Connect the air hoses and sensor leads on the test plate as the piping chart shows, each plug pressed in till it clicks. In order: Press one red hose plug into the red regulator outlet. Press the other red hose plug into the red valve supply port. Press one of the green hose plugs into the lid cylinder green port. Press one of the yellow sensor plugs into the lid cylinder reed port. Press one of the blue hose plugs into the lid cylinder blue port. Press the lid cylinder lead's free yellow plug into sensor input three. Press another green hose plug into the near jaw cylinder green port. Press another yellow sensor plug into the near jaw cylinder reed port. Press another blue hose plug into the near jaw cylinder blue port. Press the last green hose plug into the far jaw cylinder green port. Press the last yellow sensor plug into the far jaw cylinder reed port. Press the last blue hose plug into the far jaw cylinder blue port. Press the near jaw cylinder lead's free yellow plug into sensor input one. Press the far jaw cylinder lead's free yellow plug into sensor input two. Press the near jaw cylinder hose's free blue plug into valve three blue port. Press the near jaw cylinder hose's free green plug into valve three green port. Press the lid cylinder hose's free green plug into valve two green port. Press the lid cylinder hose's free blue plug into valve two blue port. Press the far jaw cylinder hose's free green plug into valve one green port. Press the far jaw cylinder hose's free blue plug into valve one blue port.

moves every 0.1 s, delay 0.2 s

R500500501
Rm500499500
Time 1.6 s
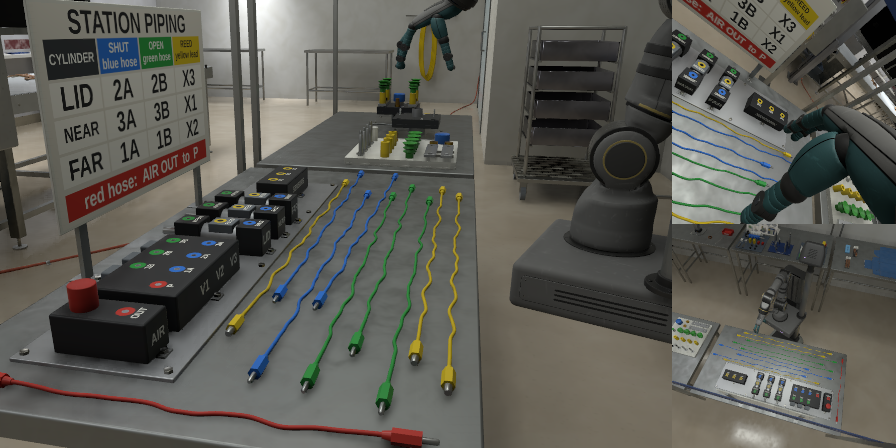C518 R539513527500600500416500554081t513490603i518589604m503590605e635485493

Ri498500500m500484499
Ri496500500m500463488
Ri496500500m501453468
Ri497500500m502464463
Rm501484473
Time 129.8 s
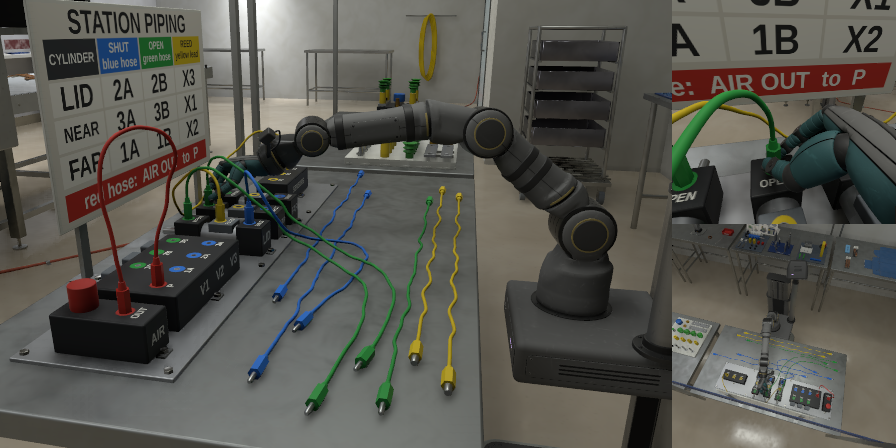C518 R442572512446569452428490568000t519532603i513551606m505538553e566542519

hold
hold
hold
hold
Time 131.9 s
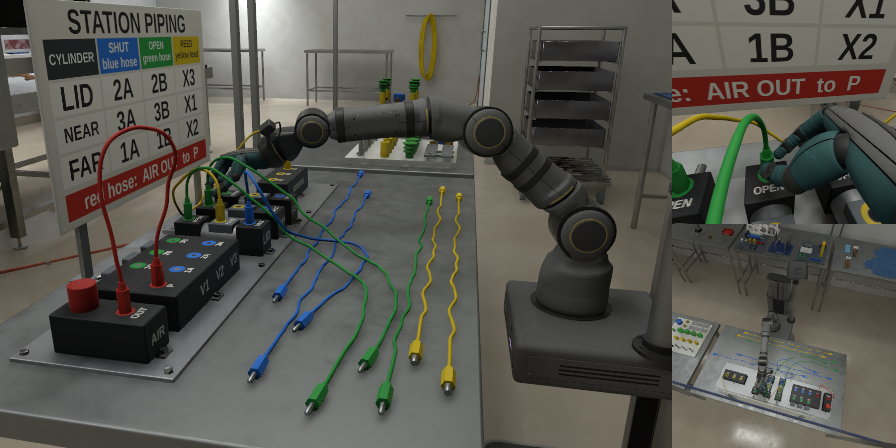C518 R443568515447570452427492568005t517528604i513552605m505538553e566542520

R533456524507498496500t497496501i500502500m500499506
R543466529512496492500
R552479532516495489500t498499501m500500503
R556487534518494488500t499500500i500499500m500500502
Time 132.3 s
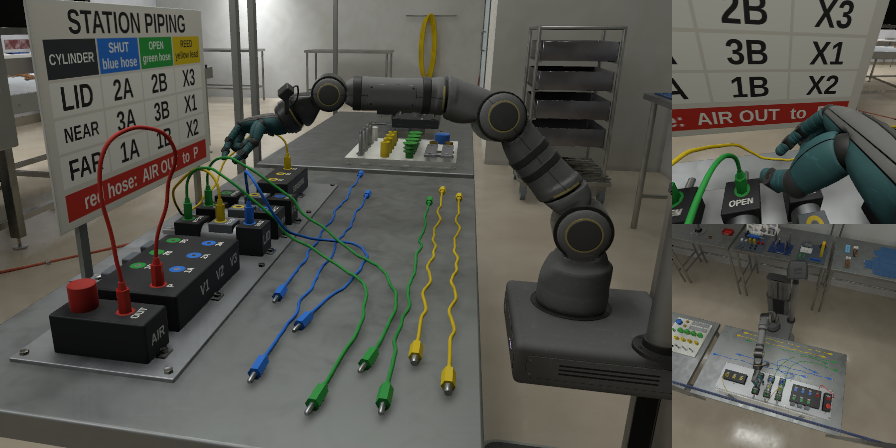C518 R452553522449573454426490567011t514523604i513557606m505537557e573536524

R557493533519494488500t499500500m500500502
R557495534520494487500
R557495533520494487500m500500502
R557495534520494487500m500500502
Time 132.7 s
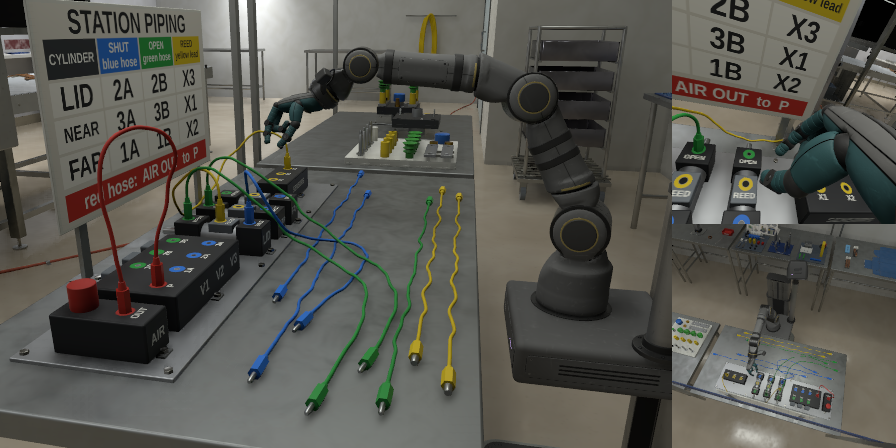C518 R472549534462587469421487559011t513523604i513556605m505536560e587528525

R557495534519494487500
R557495534519494487500
R557496534519494487500
R556496534519494487500
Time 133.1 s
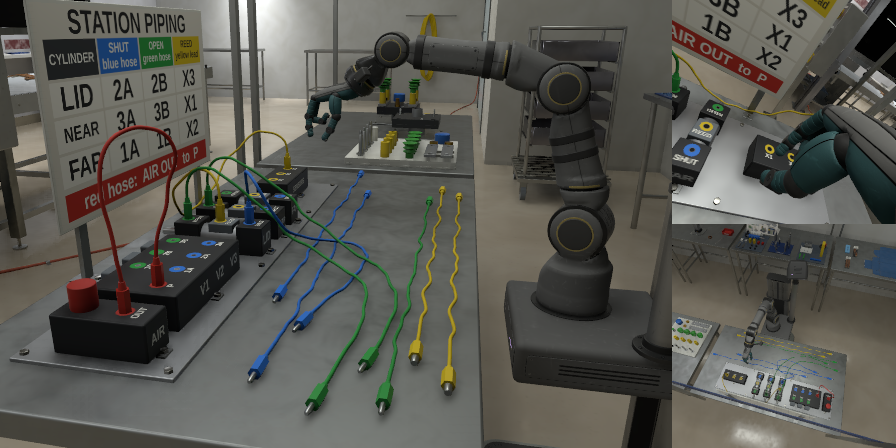C518 R492547547477597489415485550011t513523604i513556605m505536562e600523522

R556496534519495488500
R556496534518495488500
R557496534518495488500
R557496534517495488500
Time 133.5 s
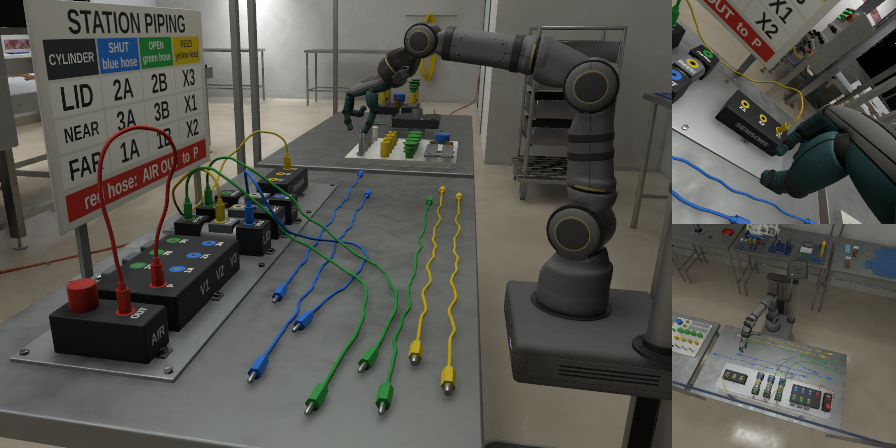C518 R510546557489599508410487541011t513523604i513556605m505536562e610521516

R557496534517495488500
R557495534517495489500
R557496534517495489500
R557496534516495489500
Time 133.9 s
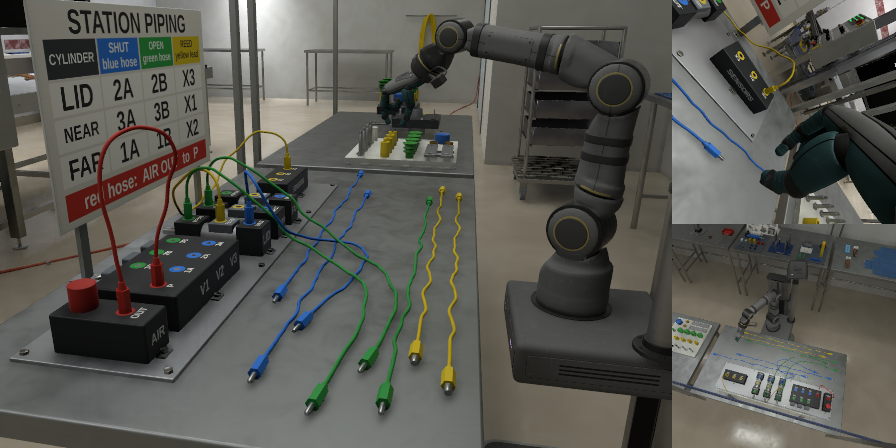C518 R531545570501596529406491533011t513523604i513556605m505536562e619521510

R556496534516496489500
R556496533516496490500
R555496533516496490500
R553496531515496491500
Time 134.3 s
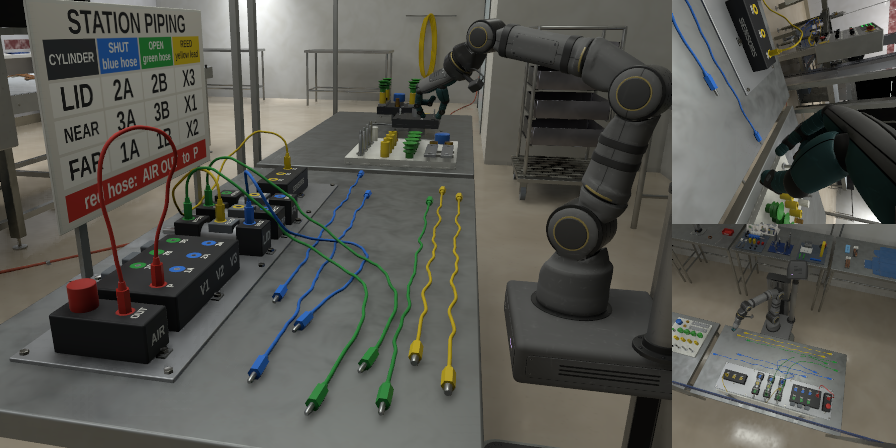C518 R553543584511586550403497525011t513523604i513556605m505536562e627523505

R544496527512497492500
R533498520509498493500
R518499512505499496500
hold
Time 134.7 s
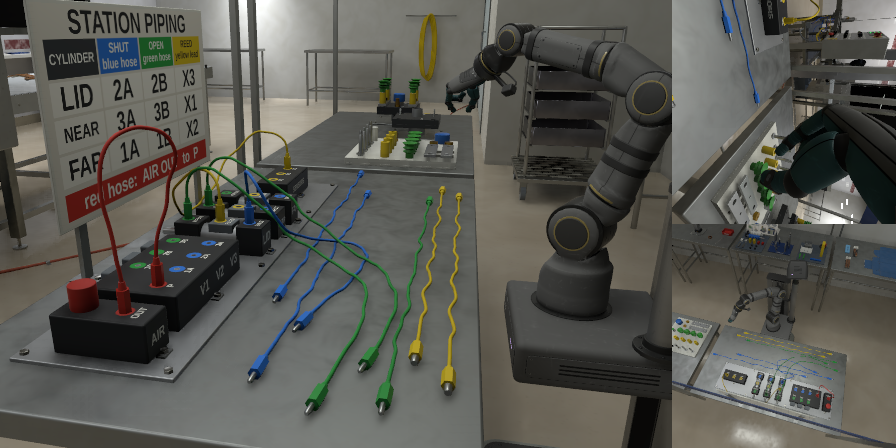C518 R570541594516576564402503521011t513523604i513556605m505536562e634525501

R501500502
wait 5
R498500501
hold
hold
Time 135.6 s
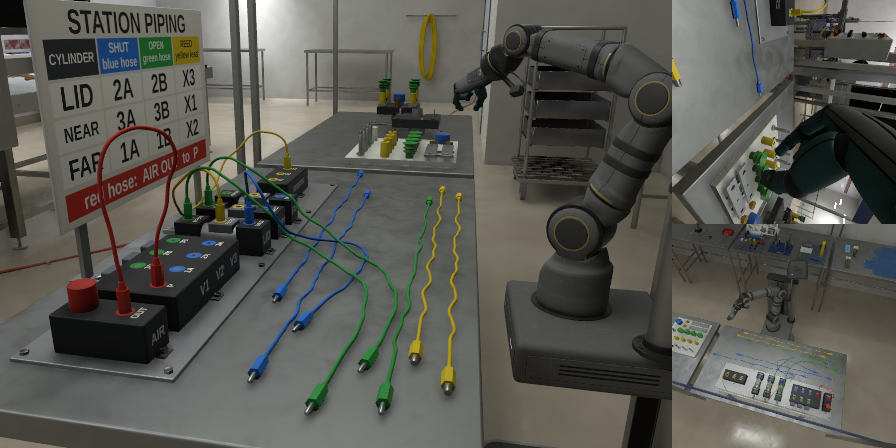C518 R575541597517572567402505520011t513523604i513556605m505536562e635526501

R499500500
hold
B500501500
B500509500
B501524500
B502541500
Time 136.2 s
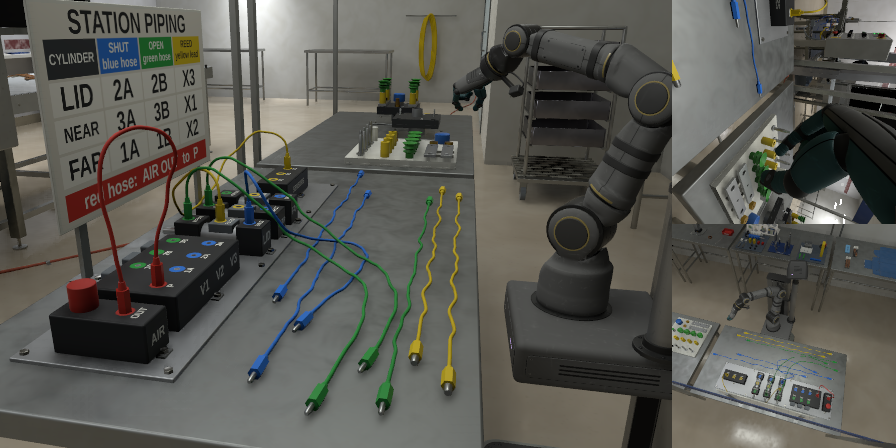C518 R575541597517572567402505520011t513523604i513556605m505536562e635526501

B503552501
B502555501
B502549501
B502537500
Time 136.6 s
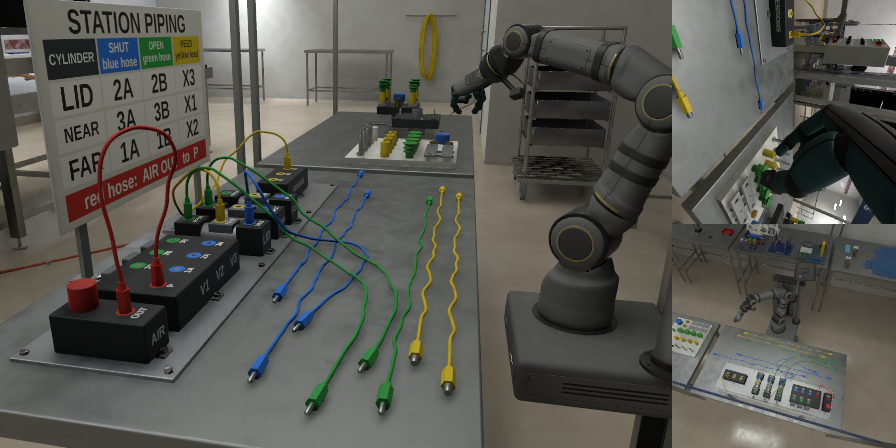C518 R570541581517572567402505520011t513523604i513556605m505536562e632526488

B501519500
hold
hold
hold
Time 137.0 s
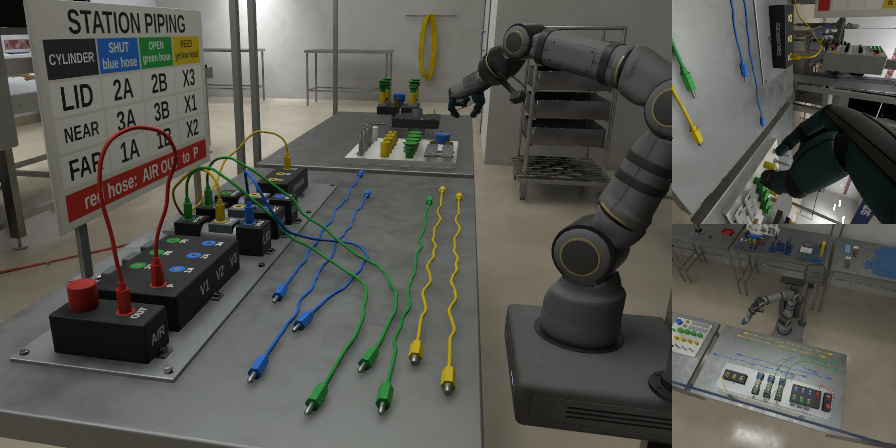C518 R567541568517572567402505520011t513523604i513556605m505536562e628526473

hold
hold
hold
R499509501
R499520500
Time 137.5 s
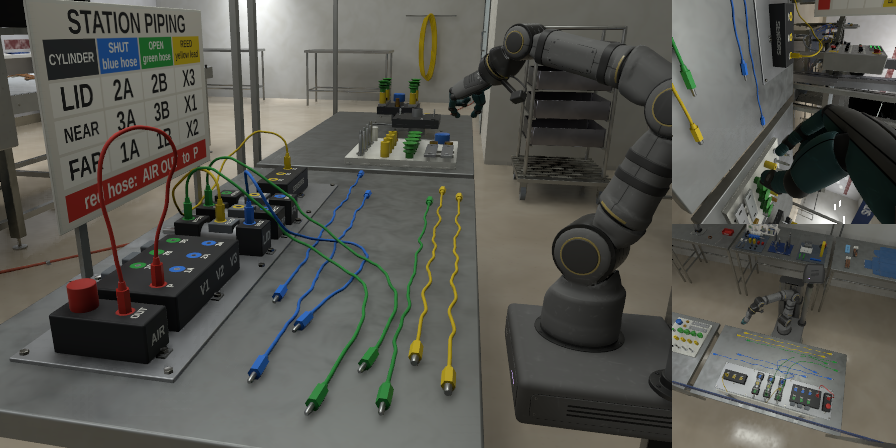C518 R568541569517572567402505520011t513523604i513556605m505536562e628526473

R500534500
R500543500
R500550501
R500552501
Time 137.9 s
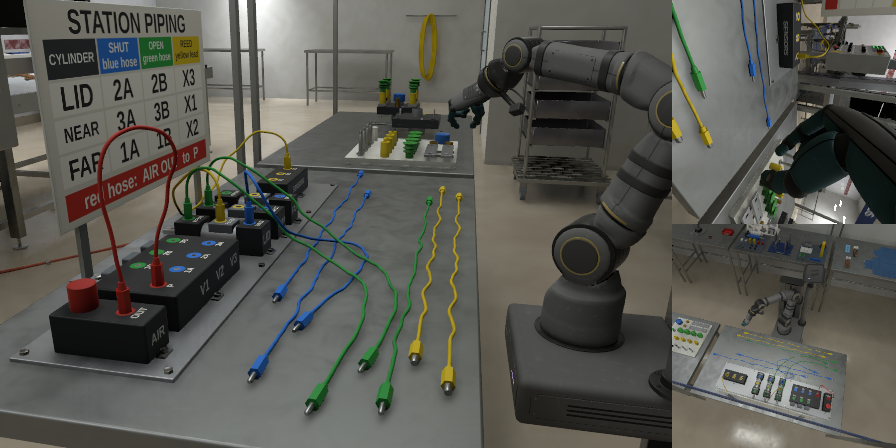C518 R568548569517572567402505520011t513523604i513556605m505536562e629526472

R500550500
R499546500
R499537500
R499528500
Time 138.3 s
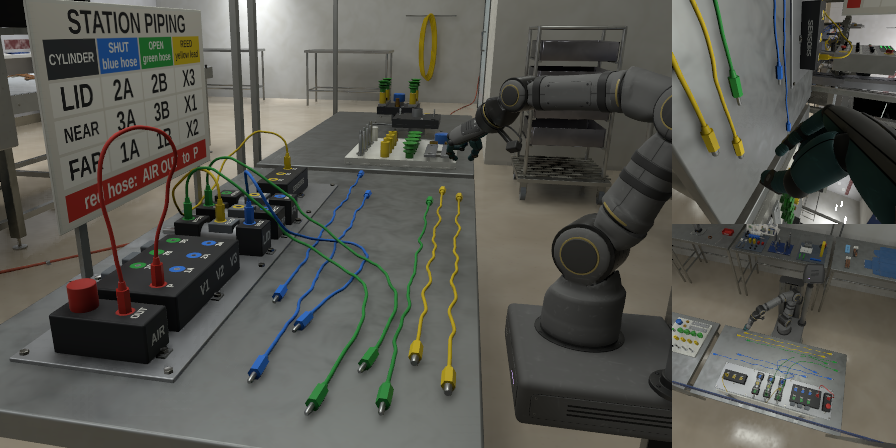C518 R568566569517572567402505520011t513523604i513556605m505536562e630527470

R500516500
hold
hold
hold
